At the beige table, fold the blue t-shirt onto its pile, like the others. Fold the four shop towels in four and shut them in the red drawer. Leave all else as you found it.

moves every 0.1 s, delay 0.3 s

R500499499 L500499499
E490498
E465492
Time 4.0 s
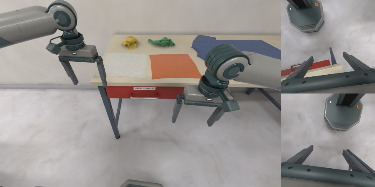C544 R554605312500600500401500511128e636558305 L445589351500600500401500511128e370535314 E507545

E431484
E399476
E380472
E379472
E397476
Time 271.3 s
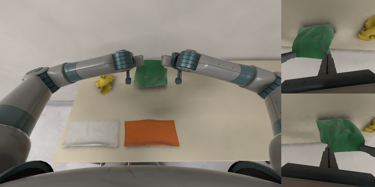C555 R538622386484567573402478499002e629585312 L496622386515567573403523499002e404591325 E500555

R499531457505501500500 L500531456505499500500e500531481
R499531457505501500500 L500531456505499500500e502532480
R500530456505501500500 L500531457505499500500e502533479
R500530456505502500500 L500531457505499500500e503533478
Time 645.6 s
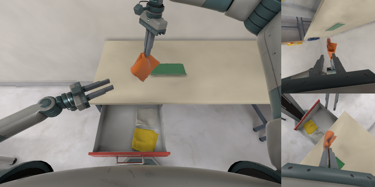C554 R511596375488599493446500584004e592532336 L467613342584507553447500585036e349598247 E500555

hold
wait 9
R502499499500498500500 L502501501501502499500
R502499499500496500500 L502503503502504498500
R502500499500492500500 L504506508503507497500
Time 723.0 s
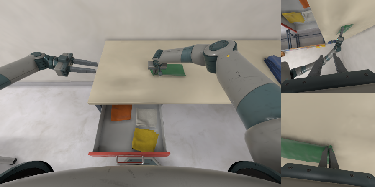C554 R532677423500591541400500499006e579571339 L443611367598520504496500600042e353577284 E500555

R510460493498500500500
R514458491496500500500e519471499
R516457490495500500500e518470499
R519457488493500500500e517471499
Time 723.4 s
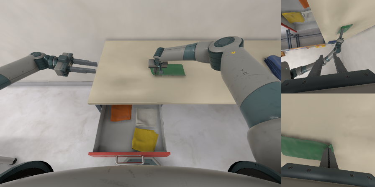C555 R533671422500591541400500499002e582567339 L443611367598520504496500600042e353577284 E500555

R519457487492500500500e518474497
R519457486492500500500e517475497
R516456485492500500500e516474495
R515456485493499500500e515474495
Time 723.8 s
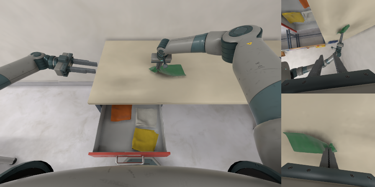C555 R537659420500593537400500499002e589557338 L443611367598520504496500600042e353577284 E500555

R514455484493498500500
R514455484493497500500
R512456483493496500500
R511456483493496500500
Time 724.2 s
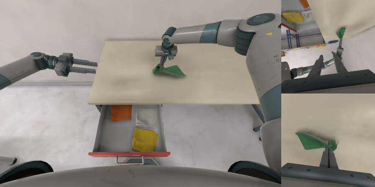C555 R542646416500596529400500499002e595548337 L443611367598520504496500600042e353577284 E500555

R509456482493495500500
R506456481493494500500e507477494
R503456480494492500500
R499456478494489499500
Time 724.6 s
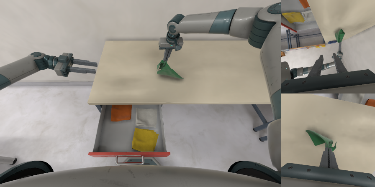C555 R546633412499597523400500496002e600541335 L443611367598520504496500600042e353577284 E500555

R496455477494487499500
R494454475494483499500
R491456474494481499500e498478496
R490458474494479498500
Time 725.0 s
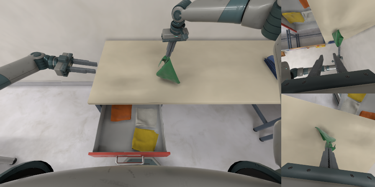C555 R547619406498599516401500488002e604533332 L443611367598520504496500600042e353577284 E500555

R488462474495478498500
R486468475496477498500
R486474476497477499500
R484478478497477499500
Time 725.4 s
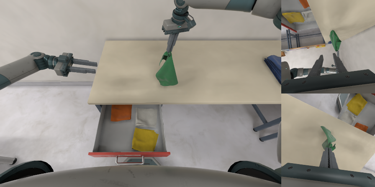C555 R545606399497599510405500470002e605526330 L443611367598520504496500600042e353577284 E500555

R483480478498477499500
R481482479498477499500
R479483479499477499500
R478486480499476499500e487493503
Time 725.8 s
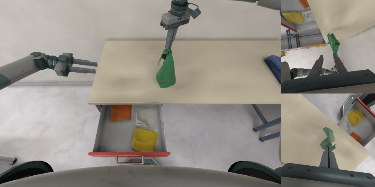C555 R540597392497600506415500448003e604521329 L443611367598520504496500600042e353577284 E500555

R477488481499476499500
R477490482499476499500
R477492482499476500500
R478494483499476500500
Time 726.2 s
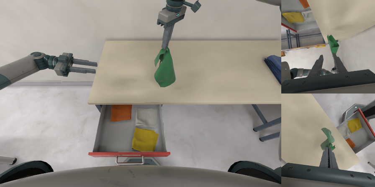C555 R534592386497600503430500429003e602519330 L443611367598520504496500600042e353577284 E500555

R478495483499476500500
R478496483499476500500
R478496484499476500500e485500505
R478497484500477500500
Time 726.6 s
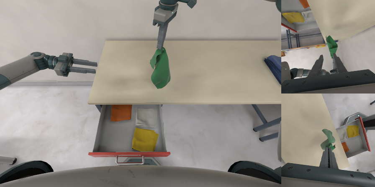C555 R526589381497600502450500413003e599518330 L443611367598520504496500600042e353577284 E500555

R478497485500477501500
R479498487500479501500
R482498489500481501500
R486498491500485500500
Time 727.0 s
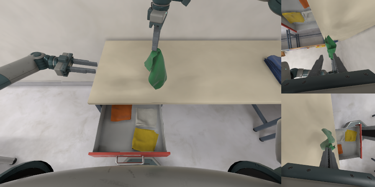C555 R519589376497600500474499404002e595518332 L443611367598520504496500600042e353577284 E500555

R490499493500489500500
R494499495500493500500
hold
hold
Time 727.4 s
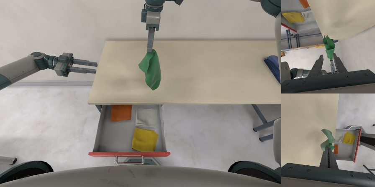C555 R513588373496600499494499400002e591519333 L443611367598520504496500600042e353577284 E500555

hold
hold
hold
hold
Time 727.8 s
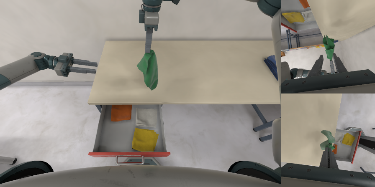C555 R511588372497600499500499400002e590519334 L443611367598520504496500600042e353577284 E500555

hold
hold
hold
hold
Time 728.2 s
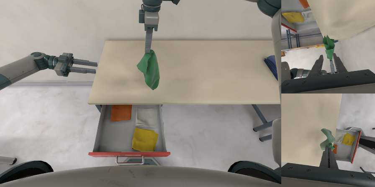C555 R511588372497600499500499400002e590519334 L443611367598520504496500600042e353577284 E500555

hold
hold
hold
hold
